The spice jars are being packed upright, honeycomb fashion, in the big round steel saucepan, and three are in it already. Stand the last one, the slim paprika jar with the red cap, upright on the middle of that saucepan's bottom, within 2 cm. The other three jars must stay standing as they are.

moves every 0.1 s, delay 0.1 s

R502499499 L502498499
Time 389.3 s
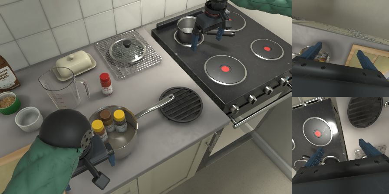C553 R554642425500600500414500449110e677601394 L462644301500600500414500449110e432607179

L501498502
L501498508
L501498517
L501498527500502500500
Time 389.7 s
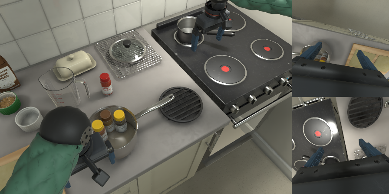C553 R554642425500600500414500449110e677601394 L462644303500600500414500449110e431607181

L500498537500503500500
L499497546500503501500e500489551
L499496550500503501500e502488554
L499496551501504500500e504491555
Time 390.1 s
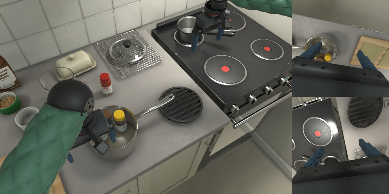C553 R554642425500600500414500449110e677601394 L460643321500600499412500453110e431603196

L499497551501504500500
R501498499 L499497550501504501500
R501498499 L499497552501504501500
L499496551501503500460e512496555
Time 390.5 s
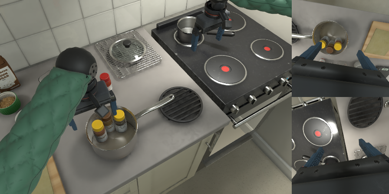C553 R554642425500600500414500449110e677601394 L459643344500600499409500458110e433600218

L499496551501503500500e514497554
R502498499 L499496551501504501500e517498557
L499498552501504501500e519501557
L499499551501504501500e521503556
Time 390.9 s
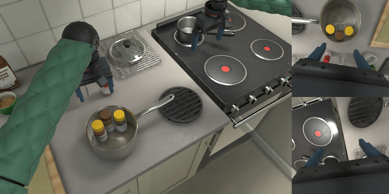C553 R554642425500600500414500449110e677601394 L458642366500600499407500463074e438598239

L499501551501504501500e524504558
L499503551501504500500e527505558
L498507550501504500500
L498512547501503501500
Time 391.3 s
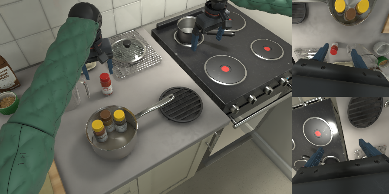C553 R554642425500600500414500449110e677601394 L456644390501600500405501469070e447597260

L499517538501503501500
L499522527501503501500
L498520515
L499514505e511510519
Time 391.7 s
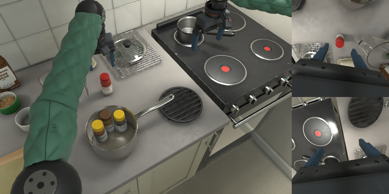C553 R554642425500600500414500449110e677601394 L456653405500600500404500473070e455602276

L500507500
hold
L500500499500500500500
L500499499
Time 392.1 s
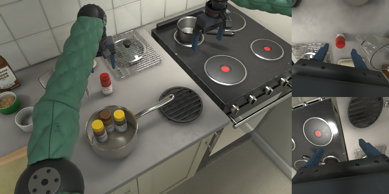C553 R554641425500600500414500449110e677601394 L456656406500600500404500473070e456604278

hold
hold
hold
L500496497
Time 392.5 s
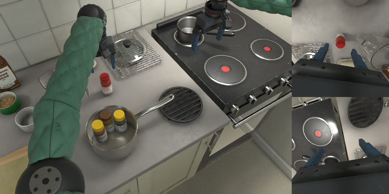C553 R554642425500600500414500449110e677601394 L455656406500600500404500473070e456604278

hold
hold
hold
L500503499
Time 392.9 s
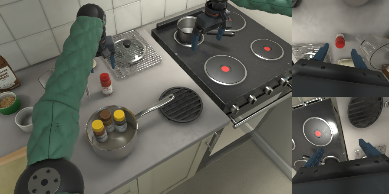C553 R554642425500600500414500449110e677601394 L455656406500600500404500473070e456603278

L500508499
L500517499
L500523500
L500524499
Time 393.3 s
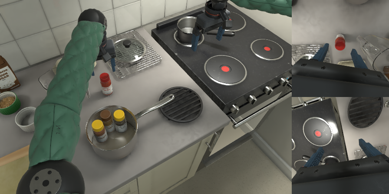C553 R554642425500600500414500449110e677601394 L455661406500600500404500473070e456606278

L501520499
L501513499
L501507498
L501502498
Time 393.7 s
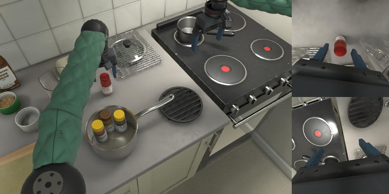C553 R554642425500600500414500449110e677601394 L455670406500600500404500473070e455611278

hold
L500498499
L500498499500500500460
L500498499500500500460
L500498499500500500460
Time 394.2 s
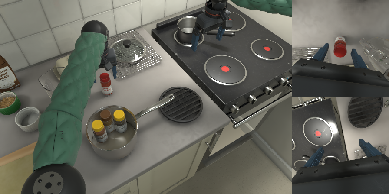C553 R554642425500600500414500449110e677601394 L455670406500600500404500473067e455611278

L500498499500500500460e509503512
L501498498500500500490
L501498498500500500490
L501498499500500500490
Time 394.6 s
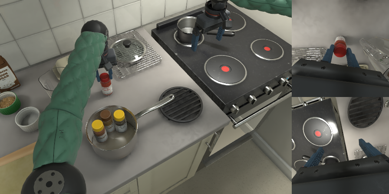C553 R554642425500600500414500449110e677601394 L455670406500600500404500473038e455611278

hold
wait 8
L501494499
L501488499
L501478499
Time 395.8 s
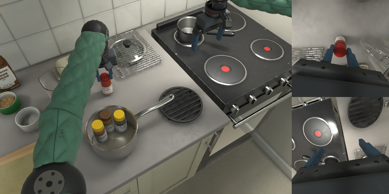C553 R554642425500600500414500449110e677601394 L455670406500600500404500473038e456610278

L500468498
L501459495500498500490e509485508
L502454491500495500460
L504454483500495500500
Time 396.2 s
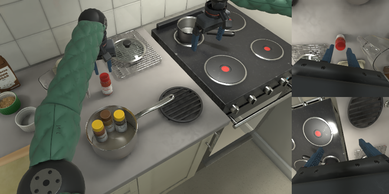C553 R554642425500600500414500449110e677601394 L456657406500600500404500472034e456604277

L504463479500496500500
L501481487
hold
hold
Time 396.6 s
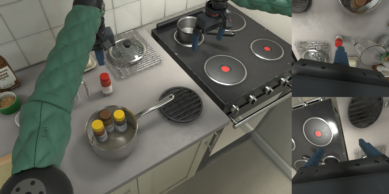C553 R554641425500600500414500449110e677601394 L457642400500600500406500466000e454598272

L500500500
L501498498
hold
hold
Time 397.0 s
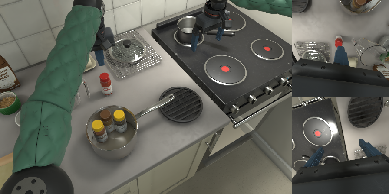C553 R554642425500600500414500449110e677601394 L457643400500600500406500466000e454598272

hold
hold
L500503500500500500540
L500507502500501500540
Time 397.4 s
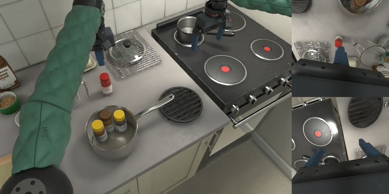C553 R554642425500600500414500449110e677601394 L457643400500600500406500466000e454598272

L499513505500501500540
L498518507500502500540
L498520508500502500540
L499520508501502500529
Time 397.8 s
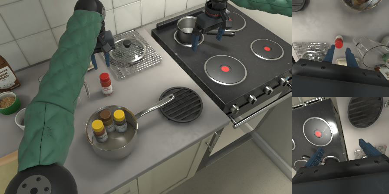C553 R554642425500600500414500449110e677601394 L456649402500600499405500468041e454601274

L498522506501503500500e509515516
L498521505
L499521504500502500500
L500522502500502500500
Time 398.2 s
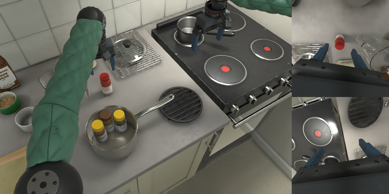C553 R554642425500600500414500449110e677601394 L455659406500600500404500471070e456606277

L500520501
L500518500
L501512499
L501507498
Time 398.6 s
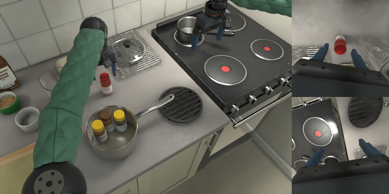C553 R554642425500600500414500449110e677601394 L455668407500600500404500473070e456611279

hold
hold
L500498499500501500460
L500499499500501500460
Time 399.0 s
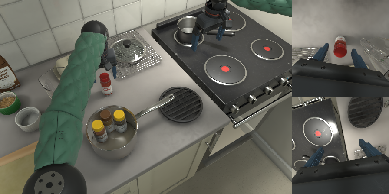C553 R554642425500600500414500449110e677601394 L455671407500600500404500473070e455612278

L500499499500500500460
L500498498500500500460
L501498498500500500460
L501498498500500500490
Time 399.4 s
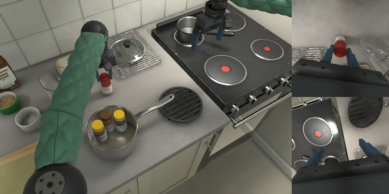C553 R554642425500600500414500449110e677601394 L455671407500600500404500474038e455612278

L501498499500500500490
L500498499500500500490
hold
hold
hold
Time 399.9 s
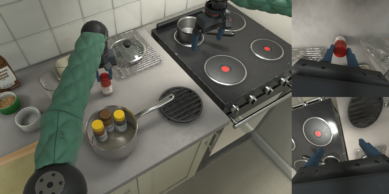C553 R554642425500600500414500449110e677601394 L455671407500600500404500474038e455612279

hold
L501493499e509500511
L501487499
L500477498
L500469497500499500500
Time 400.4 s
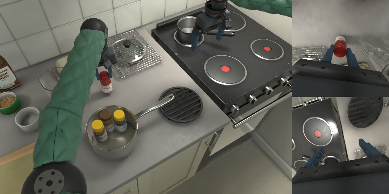C553 R554642425500600500414500449110e677601394 L455667407500600500404500474038e456610279

L501460495501497500500
L503454491500495500500e507483505
L504452482500495500500e502480498
L506457473500495500500e495486488
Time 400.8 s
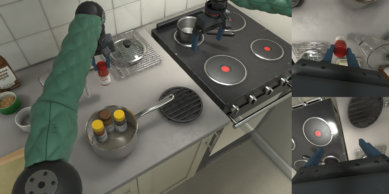C553 R554642425500600500414500449110e677601394 L456650404500600500405500469038e456603277

L507467464500495500500e489491480
L509477457500495500500e485494474
L510486453500495499500e483498470
L510492451499495499500e483503468
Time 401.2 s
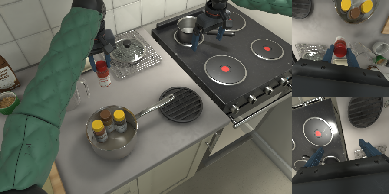C553 R554642425500600500414500449110e677601394 L459638388499600501408500461038e449596263

L511496451499495499500e484504468
L511498450499495499500e485504467
L511500451499495500500e486506467
L511501452500495500500e488507470
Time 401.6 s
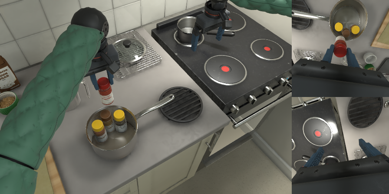C553 R554642425500600500414500449110e677601394 L464637367500600500411500455038e440595245

L510503458500496499500e490507473
L508504467499497499500e493507481
L506505479499498500500
L505505488
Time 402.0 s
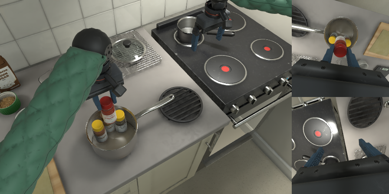C553 R554641425500600500414500449110e677601394 L468638350500600500414500450038e435597229

R502499500 L503502494
hold
hold
hold
hold
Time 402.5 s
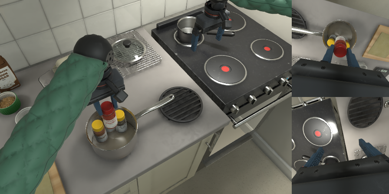C553 R554642425500600500414500449110e677601394 L468640348500600500414500449038e435598226

hold
L503498501
R501499499
hold
hold
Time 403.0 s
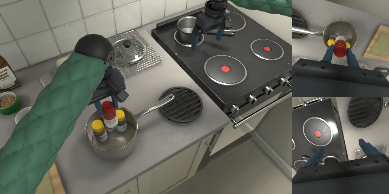C553 R554642425500600500414500449110e677601394 L469640349500600500414500449038e435598227

hold
L501503499
L501509500
L501518500
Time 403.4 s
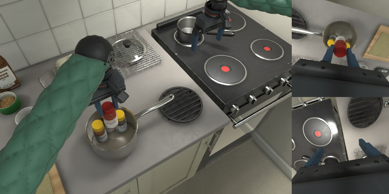C553 R554642424500600500414500449110e677601394 L469641349500600500414500449038e435598227

L501527500
L501535499e499514506
L501538499
R502498499 L501535499
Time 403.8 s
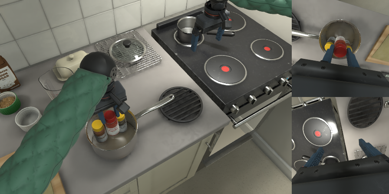C553 R554642425500600500414500449110e677601394 L468655349500600500414500449038e434603227

L502531499
L502524499
L501514500
L501508500
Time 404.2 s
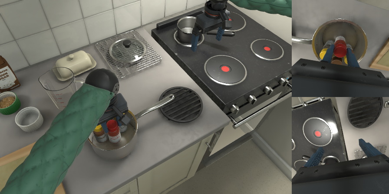C553 R554642424500600500414500449110e677601394 L468668349500600500414500449038e433609227

L501504499
L502501499
Le502501509
R501499500
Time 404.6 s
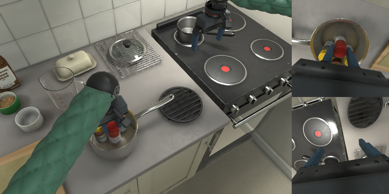C553 R554641424500600500414500449110e677601394 L469670349500600500414500449038e433610227

hold
L501498500500500500500
hold
hold
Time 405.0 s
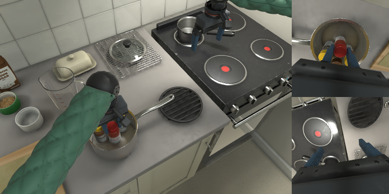C553 R554642425500600500414500449110e677601394 L468670349500600500414500449038e433609227

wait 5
L501498499500500500510
L501498499500500500508
hold
hold
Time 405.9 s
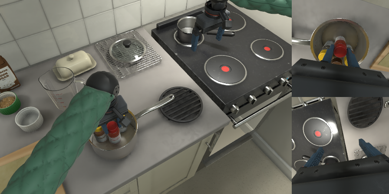C553 R554642425500600500414500449110e677601394 L468670349500600500414500449044e433609227

hold
L502497500
L502494499
L501485499
L501474499500500500540
